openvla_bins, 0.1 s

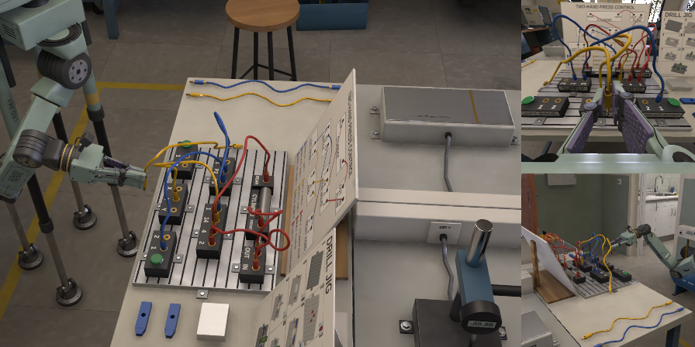R -281 5 1566, 96 25 11, -9 67 -74, 12. Base. Camera 1199, -2 -73 -68

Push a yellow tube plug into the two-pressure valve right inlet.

141 136 128 128 132 125 0 128 128 128
